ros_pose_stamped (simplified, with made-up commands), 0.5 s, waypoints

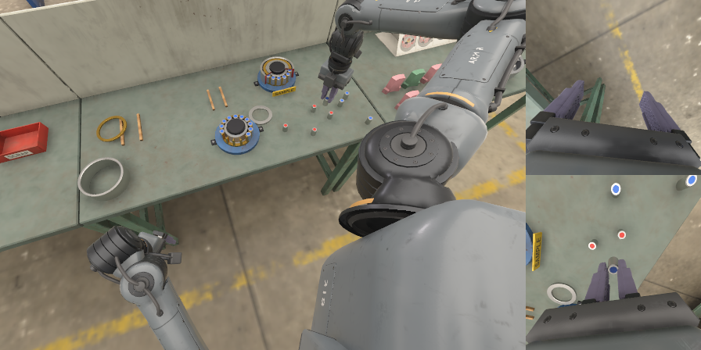R 126 -716 129, 0 0 -100, -93 37 0, 18. L 462 -35 85, 0 0 -100, 0 100 0, 94. Base. Head -73 64. Camera 178 -59 736, 12 -42 -90, -96 -29 0
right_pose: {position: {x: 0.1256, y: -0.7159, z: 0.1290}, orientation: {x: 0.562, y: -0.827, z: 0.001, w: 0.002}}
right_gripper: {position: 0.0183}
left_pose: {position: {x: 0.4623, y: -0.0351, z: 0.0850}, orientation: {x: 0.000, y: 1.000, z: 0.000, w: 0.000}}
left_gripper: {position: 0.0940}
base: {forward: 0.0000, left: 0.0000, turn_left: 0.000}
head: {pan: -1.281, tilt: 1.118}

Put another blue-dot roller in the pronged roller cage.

right_pose: {position: {x: 0.2850, y: -0.6072, z: 0.1285}, orientation: {x: 0.535, y: -0.845, z: 0.000, w: 0.001}}
right_gripper: {position: 0.0086}
left_pose: {position: {x: 0.4620, y: -0.0352, z: 0.0849}, orientation: {x: 0.000, y: 1.000, z: 0.000, w: 0.000}}
